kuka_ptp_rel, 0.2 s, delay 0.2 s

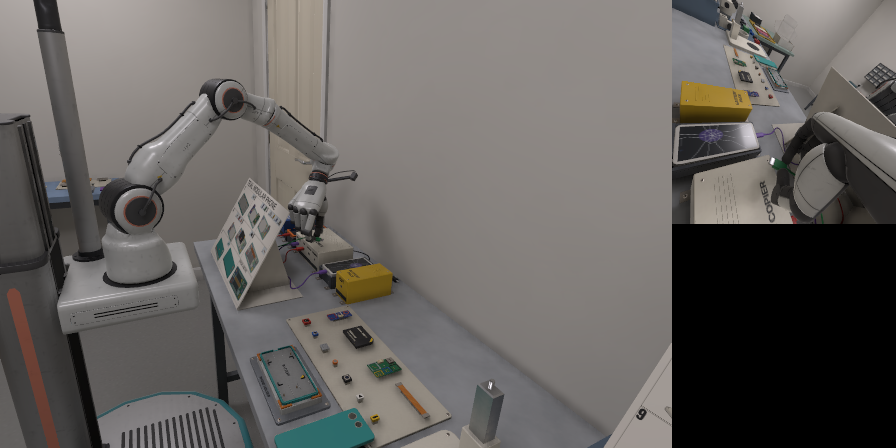R joints -18 40 82 -54 114 122, 572 79 101, -1 -4 -100, -72 -69 3, 1, tips 24 51 154, 26 83 156, 9 64 89, -14 61 79, -31 60 72. Torso joints 490. Base. Camera 96 -1029 590, 42 84 -33, 90 -44 4

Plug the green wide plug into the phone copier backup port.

PTP_REL {A1 -2.27, A2 -2.73, A3 5.36, A4 -0.27, A5 -5.71, A6 -0.27}
GRIP(0.0)
